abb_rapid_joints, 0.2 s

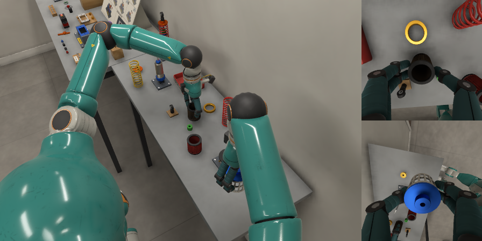R joints 138 57 -71 98 115 -104 -126, 462 -81 185, 0 0 -100, -93 -37 0, 50, tips 0 -34 145, 12 33 146, -12 34 147. L joints 139 89 -106 108 -72 81 -48, 494 305 46, 1 0 -100, -3 -100 0, 45, tips 0 32 145, 12 -31 146, -12 -30 146. Torso joints 348. Base. Camera 240 -401 826, 18 64 -75, 94 -34 -7
T_ROB_R: MoveAbsJ [137.8,57.3,-70.9,97.8,115.5,-103.7,-125.9], vmax, fine, tool0;
T_ROB_R: g_MoveTo 50.4;
T_ROB_R: Set_thumb [0.0,-34.0,145.0];
T_ROB_R: Set_index [11.5,33.3,146.5];
T_ROB_R: Set_middle [-11.5,33.7,146.6];
T_ROB_L: MoveAbsJ [139.4,88.7,-105.6,108.2,-72.2,81.3,-47.6], vmax, fine, tool0;
T_ROB_L: g_MoveTo 45.5;
T_ROB_L: Set_thumb [0.0,32.0,145.3];
T_ROB_L: Set_index [11.5,-31.3,146.4];
T_ROB_L: Set_middle [-11.5,-30.0,146.5];
Set_torso [348.2];
Set_base [0.0,0.0,0.0];

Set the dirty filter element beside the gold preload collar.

T_ROB_R: g_MoveTo 35.5;
T_ROB_R: Set_thumb [0.0,-18.4,141.6];
T_ROB_R: Set_index [11.5,20.7,143.7];
T_ROB_R: Set_middle [-11.5,21.1,144.5];
T_ROB_L: MoveAbsJ [139.6,88.6,-105.3,107.8,-71.7,81.9,-48.1], vmax, fine, tool0;
T_ROB_L: g_MoveTo 54.7;
T_ROB_L: Set_thumb [0.0,37.5,145.3];
T_ROB_L: Set_index [11.5,-36.8,146.4];
T_ROB_L: Set_middle [-11.5,-36.0,146.5];
Set_base [-0.2,-0.1,0.0];
